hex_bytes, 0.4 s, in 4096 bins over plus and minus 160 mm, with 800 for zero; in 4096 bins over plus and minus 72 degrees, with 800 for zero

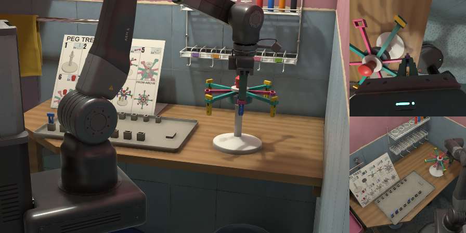R 201 411 1461, 0 100 2, -7 2 -100, 7. Base. Camera 609, 0 31 95, 100 -1 0

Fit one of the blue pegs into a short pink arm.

7FF801814800800800C86800800800
